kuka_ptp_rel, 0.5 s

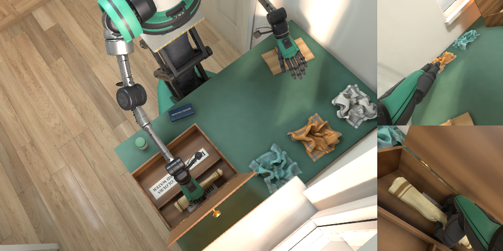R joints 44 27 -29 45 39 -45 -4, 638 -351 813, -3 -3 -100, 100 4 -3, 2, tips 18 35 107, 18 59 108, 6 45 62, -10 42 56, -22 41 51. L joints -10 38 5 123 34 -62 8, 440 291 933, 14 -2 -99, -98 17 -14, 30, tips 56 -104 74, 27 -143 97, 4 -154 102, -18 -145 97, -40 -123 85. Torso joints 344. Base. Camera 867 -359 2203, -34 11 -93, 58 80 -12

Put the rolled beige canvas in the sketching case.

R: PTP_REL {A1 -0.67, A2 0.92, A3 0.38, A4 2.06, A5 0.66, A6 -1.70, A7 0.34}
R: GRIP(18.6)
R: SET_thumb({thumb_x -1.3, thumb_y -17.0, thumb_z 2.7})
R: SET_index({index_x -2.5, index_y 16.2, index_z 0.6})
R: SET_middle({middle_x 0.0, middle_y 0.2, middle_z 10.8})
R: SET_ring({ring_x 0.0, ring_y -0.4, ring_z 7.3})
R: SET_little({little_x 0.3, little_y -1.8, little_z 5.8})
L: PTP_REL {A1 -0.17, A2 0.01, A3 0.13, A4 0.10, A5 0.05, A6 0.05, A7 -0.02}
L: GRIP(29.6)
